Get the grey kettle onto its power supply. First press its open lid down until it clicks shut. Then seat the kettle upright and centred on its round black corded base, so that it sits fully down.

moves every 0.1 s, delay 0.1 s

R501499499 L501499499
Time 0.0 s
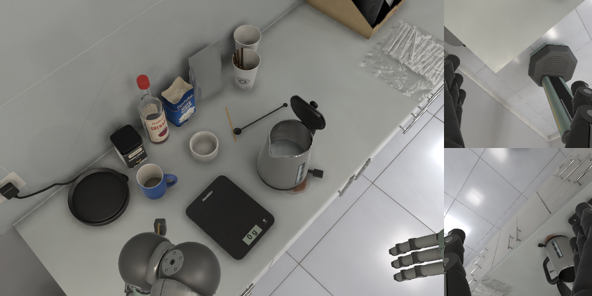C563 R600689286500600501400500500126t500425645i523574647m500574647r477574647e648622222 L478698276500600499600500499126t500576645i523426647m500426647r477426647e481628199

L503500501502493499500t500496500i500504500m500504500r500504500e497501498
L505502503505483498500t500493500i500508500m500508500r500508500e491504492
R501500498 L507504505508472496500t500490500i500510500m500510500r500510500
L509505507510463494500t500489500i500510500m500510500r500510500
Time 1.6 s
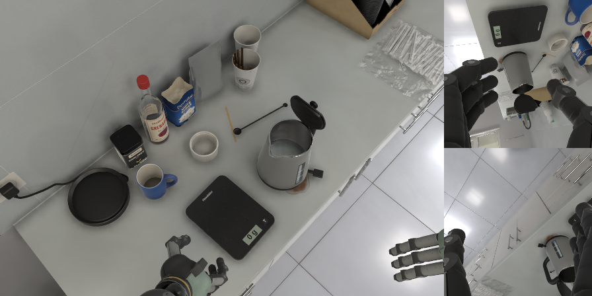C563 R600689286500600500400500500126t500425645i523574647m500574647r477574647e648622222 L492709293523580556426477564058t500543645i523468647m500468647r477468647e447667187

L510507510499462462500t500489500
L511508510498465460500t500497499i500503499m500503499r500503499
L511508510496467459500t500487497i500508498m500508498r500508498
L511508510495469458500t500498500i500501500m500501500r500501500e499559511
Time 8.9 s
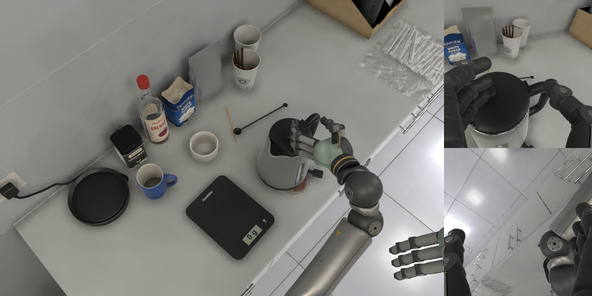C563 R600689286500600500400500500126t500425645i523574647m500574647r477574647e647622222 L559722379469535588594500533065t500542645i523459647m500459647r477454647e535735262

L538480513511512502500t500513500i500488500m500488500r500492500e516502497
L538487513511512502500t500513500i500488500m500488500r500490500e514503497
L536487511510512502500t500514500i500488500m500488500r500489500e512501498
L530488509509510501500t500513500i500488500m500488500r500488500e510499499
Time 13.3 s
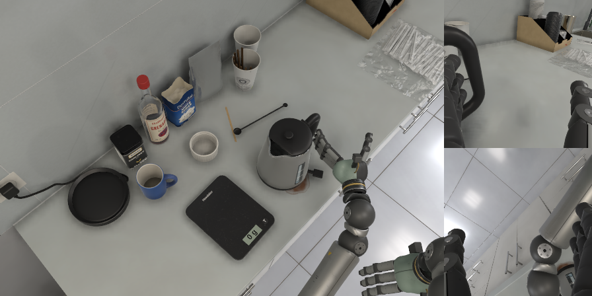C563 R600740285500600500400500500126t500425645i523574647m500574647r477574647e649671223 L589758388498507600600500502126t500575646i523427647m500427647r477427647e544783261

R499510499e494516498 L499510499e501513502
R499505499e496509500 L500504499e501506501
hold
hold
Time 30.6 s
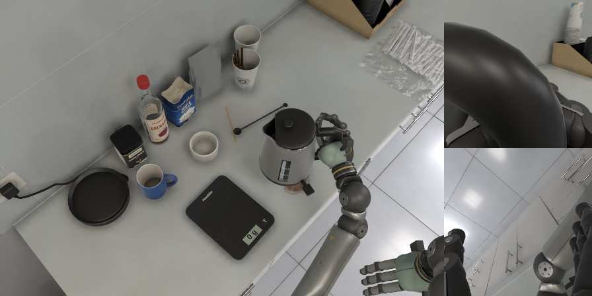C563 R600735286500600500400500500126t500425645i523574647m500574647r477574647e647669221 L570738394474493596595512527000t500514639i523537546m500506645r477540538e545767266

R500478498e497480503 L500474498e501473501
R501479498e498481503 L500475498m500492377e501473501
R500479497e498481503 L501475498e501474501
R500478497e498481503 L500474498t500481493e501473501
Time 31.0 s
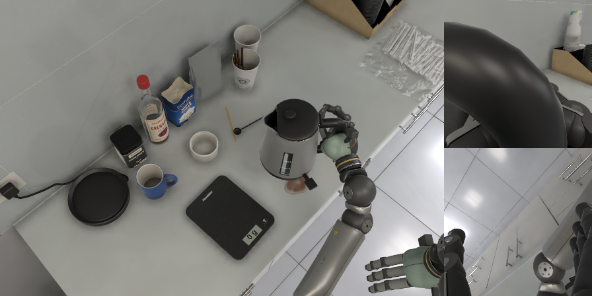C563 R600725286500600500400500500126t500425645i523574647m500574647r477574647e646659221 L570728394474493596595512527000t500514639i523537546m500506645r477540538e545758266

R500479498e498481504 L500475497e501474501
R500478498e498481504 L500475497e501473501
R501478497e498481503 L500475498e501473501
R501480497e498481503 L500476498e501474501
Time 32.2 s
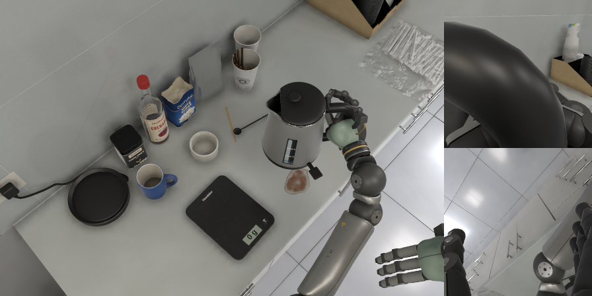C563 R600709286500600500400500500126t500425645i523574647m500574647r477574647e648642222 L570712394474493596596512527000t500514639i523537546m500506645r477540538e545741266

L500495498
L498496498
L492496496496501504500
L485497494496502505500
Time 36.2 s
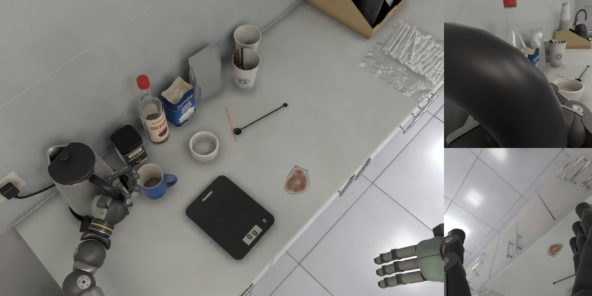C563 R600709286500600500400500500126t500425645i523574647m500574647r477574647e648642222 L437750359529492595595517473000t500514639i523537546m500506645r477540537e461756227

L503494498
hold
hold
hold
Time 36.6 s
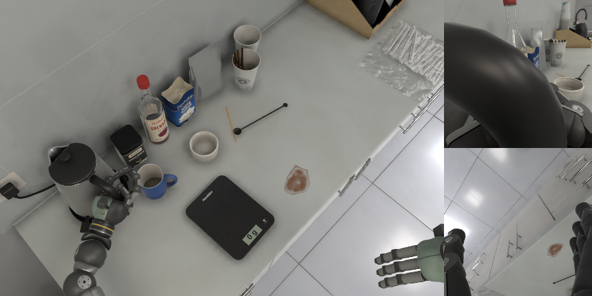C563 R600709286500600500400500500126t500425645i523574647m500574647r477574647e648642222 L437750360529492596595517473000t500514639i523537546m500506645r477540537e461756227

hold
L505497498
L507502498499500507500
L507505498
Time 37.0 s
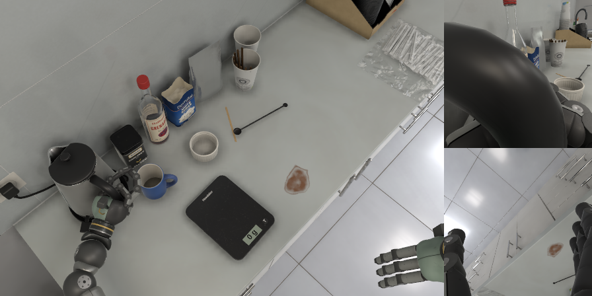C563 R600709286500600500400500500126t500425645i523574647m500574647r477574647e648642222 L438750360529492596595517473000t500514639i523537546m500506645r477540537e462756227

L505505498
L504503498
L504502498498500506500
L503501498497500503500
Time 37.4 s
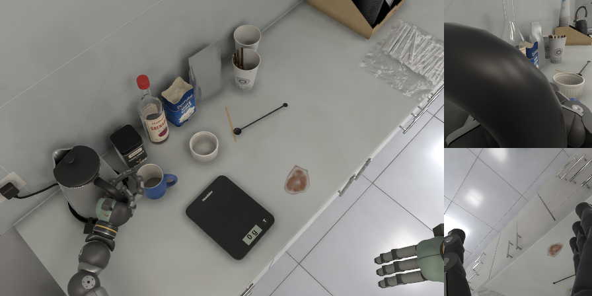C563 R600709286500600500400500500126t500425645i523574647m500574647r477574647e648642222 L439755360529493595595518473000t500514639i523537546m500506645r477540537e462758227

L503501497496500500500
L503502497494501498500
L503504498493501495500
L502506499492500493500
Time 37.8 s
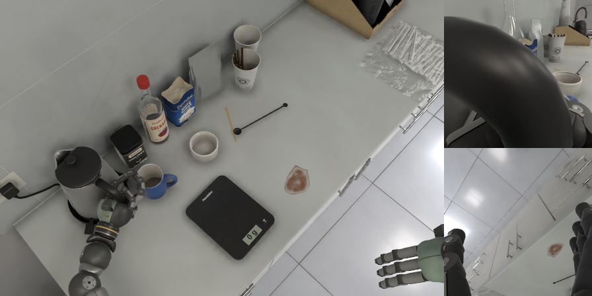C563 R600709286500600500400500500126t500425645i523574647m500574647r477574647e648642222 L439757360529494596595512472000t500514639i523537546m500506645r477540537e463757228

L503508499492501493500i500454474
hold
L503504499496501499500
Li500453476
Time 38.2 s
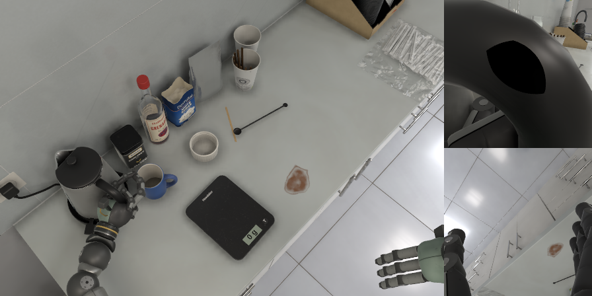C563 R600709285500600500400500500126t500425645i523574647m500574647r477574647e648642222 L439758360529498596596501471000t500514639i523539543m500506645r477540537e463757229

hold
Lt500487496i500466475m500512386r500464477
Lt500511501i500499497m500533424r500500498
Lt500532502i500506512m500520474r500506512
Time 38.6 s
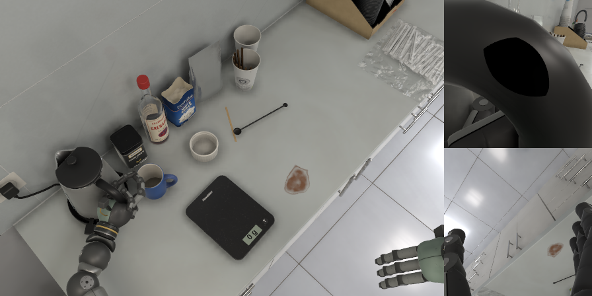C563 R600709285500600500400500500126t500425645i523574647m500574647r477574647e648642222 L439758360529498596596501471000t500515639i523539543m500506645r477540538e463757229

Lt500531501i500505512m500489501r500506512
Lt500534501i500504514m500487504r500505514
Lt500538497i500503515m500484512r500504515
Lt500535496i500502515m500485506r500503515
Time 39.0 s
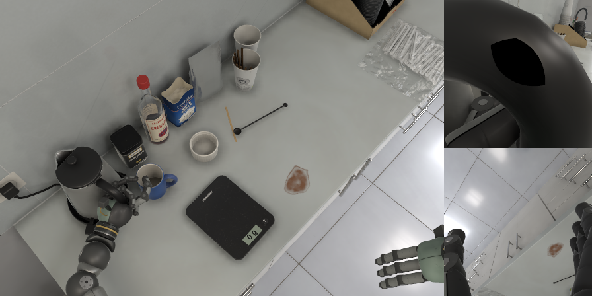C563 R600709285500600500400500500126t500425645i523574647m500574647r477574647e648642222 L439758360529500596596501471018t500545640i523545555m500510637r477547550e463756229

Lt500518501i500501515m500485506r500502516
Lt500506503i500500516m500483507r500501516
Lt500496505i500499516m500483507r500500516
Lt500494504i500498516m500484505r500499516
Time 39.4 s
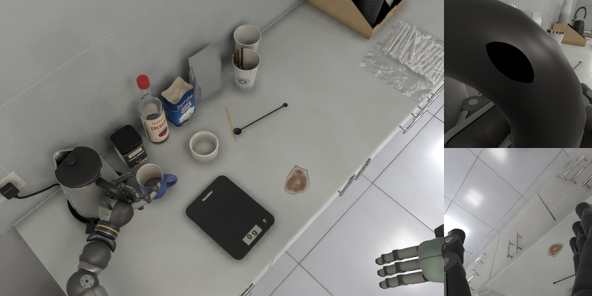C563 R600709286500600500400500500126t500425645i523574647m500574647r477574647e648642222 L440759360530500596596501470059t500575640i523547573m500498643r477550569e463756229

Lt500494503i500497516m500486503r500498517
Li500496516m500490500r500497517
Lt500497501i500495516m500492498r500496517
L501499496i500494516m500492498r500494516
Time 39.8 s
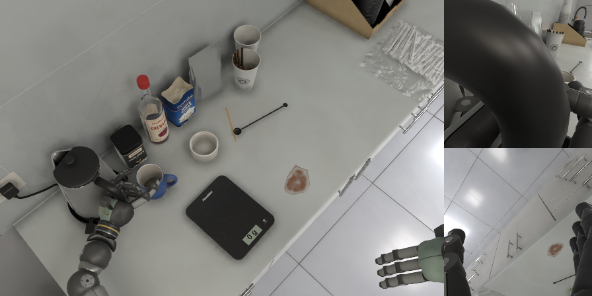C563 R600709286500600500400500500126t500425645i523574647m500574647r477574647e648642222 L440759360530500596596501470065t500569644i523545592m500487647r477549588e463756229

L503498493i500493516m500492498r500493516
L504497492i500492515m500489500r500492516
L505497492i500490515m500486502r500491516
L506497493i500489514m500482503r500490515
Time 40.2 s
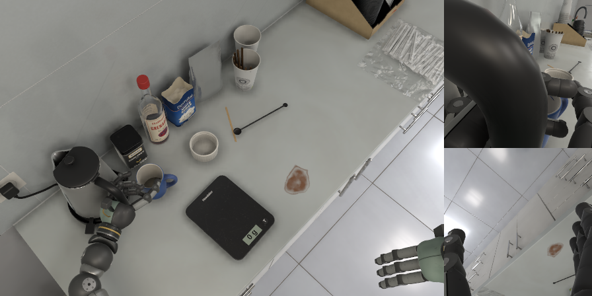C563 R600709286500600500400500500126t500425645i523574647m500574647r477574647e647642222 L441759358529501596596500471068t500568644i523537611m500482644r477542607e463759227

L505496493i500488514m500486503r500489515
L505496493i500487513m500491503r500488514
L504497493501499500500i500486512m500499503r500487513
L503497494t500500499i500485511m500508501r500486512
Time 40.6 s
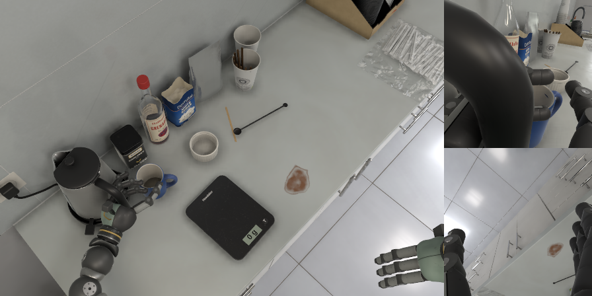C563 R600709286500600500400500500126t500425645i523574647m500574647r477574647e648642222 L442758356530500595595500470082t500568645i523523628m500468648r477529626e463762224

L502498494t500503500i500485511r500486510
L502499494
L501499494
L500498494
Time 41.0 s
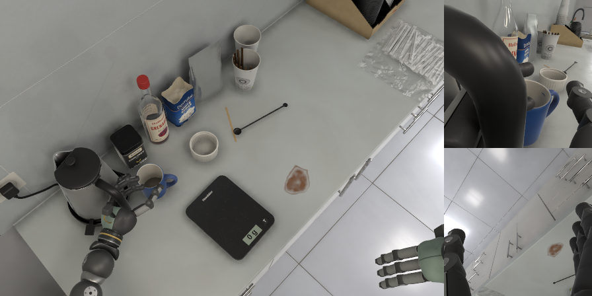C563 R600709285500600500400500500126t500425645i523574647m500574647r477574647e648642222 L442758354529500596596500471077t500570645i523506642m500475649r477514639e463764222

L500498493
L500499493t500503500i500492500r500492501
L500499493
L499498493i500492500r500492500e496500494
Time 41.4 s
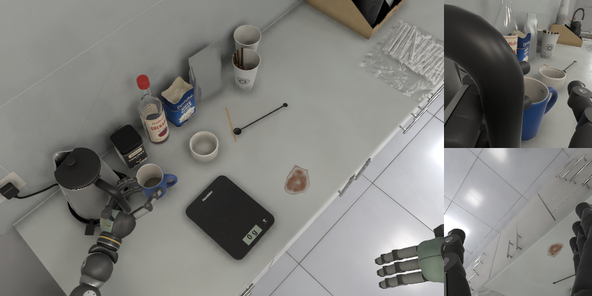C563 R600709286500600500400500500126t500425645i523574647m500574647r477574647e648642222 L442758352529500596596500471078t500572645i523503643m500476649r477511640e462765220

L498499493t500500499i500489502r500490502
L498498492t500499500i500488503r500488504
L498498491i500487503r500487504
L497499491t500499500i500488502r500487504
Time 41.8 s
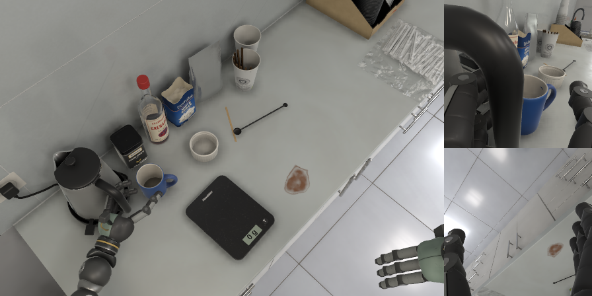C563 R600709285500600500400500500126t500425645i523574647m500574647r477574647e648642222 L441758349529500596596500471079t500573644i523491644m500476649r477499642e461765217

L496498491i500491501r500487503
L495498491i500494501r500487502
L495498490r500489501
L495499489i500498500r500493501
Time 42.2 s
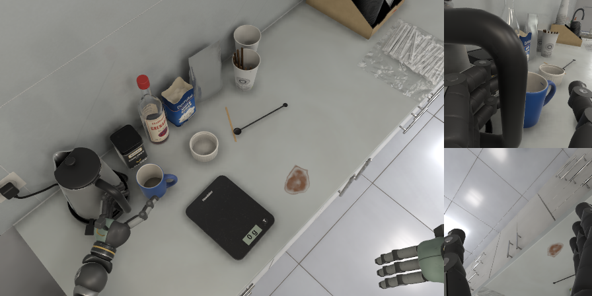C563 R600709286500600500400500500126t500425645i523574647m500574647r477574647e648642222 L439758346529500596596500471078t500572644i523479646m500476649r477484646e460766214

L495499488
L494498485i500499500
L494498482
L493498479
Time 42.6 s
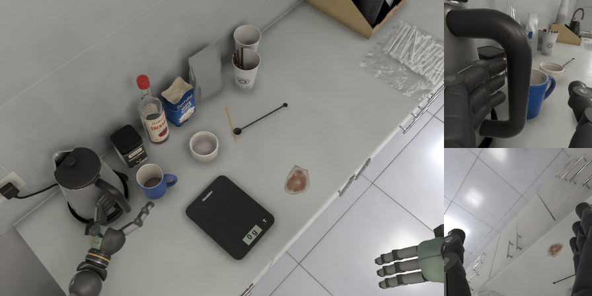C563 R600709286500600500400500500126t500425645i523574647m500574647r477574647e648642222 L436758341529500596596500471078t500572644i523478646m500476649r477478647e459766210

L491499475
L490499471
L490498468
L490498469
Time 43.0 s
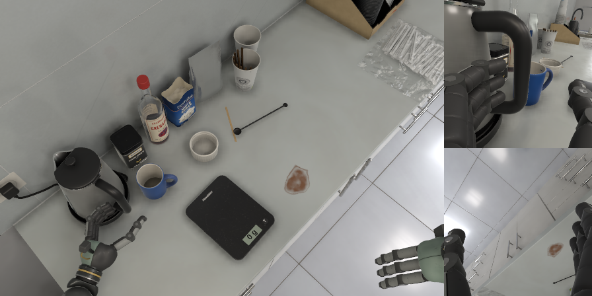C563 R600709286500600500400500500126t500425645i523574647m500574647r477574647e648642222 L432758331529500596596500471078t500572644i523477646m500476649r477478647e457768202

L492498471
L495498478
L497499484
L499499491
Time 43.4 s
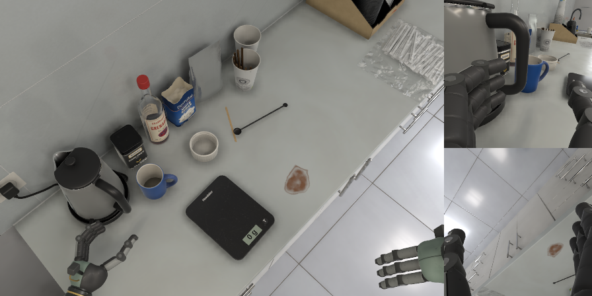C563 R600709285500600500400500500126t500425645i523574647m500574647r477574647e648642222 L428758319529500596596500471078t500572644i523477646m500476649r477478647e456769194

L500499497
hold
hold
hold
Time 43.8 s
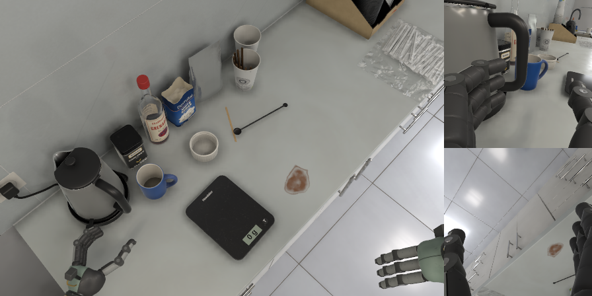C563 R600709286500600500400500500126t500425645i523574647m500574647r477574647e647642222 L427758317529500596596500471078t500572644i523477646m500476649r477478647e456770193

hold
L502498499
L503498500
hold
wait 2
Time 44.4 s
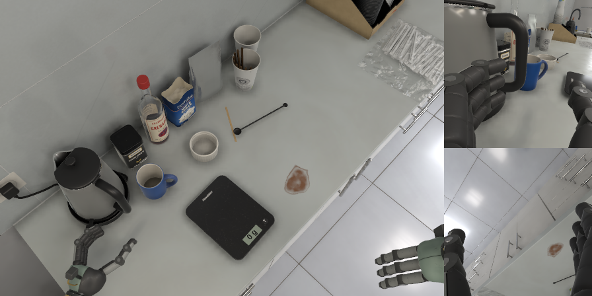C563 R600709286500600500400500500126t500425645i523574647m500574647r477574647e648642222 L427758317529500596596500471078t500572644i523477646m500476649r477478647e456770193

hold
hold
hold
hold
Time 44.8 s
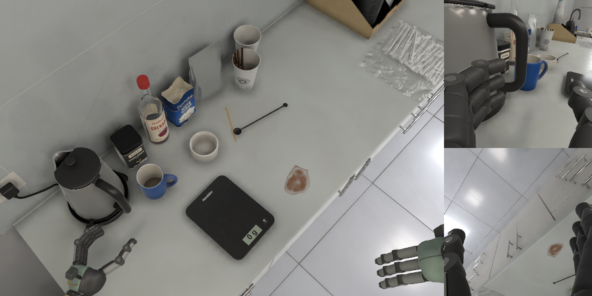C563 R600709286500600500400500500126t500425645i523574647m500574647r477574647e648642222 L427758317529500596596500471078t500572644i523477646m500476649r477478647e456770193

hold
hold
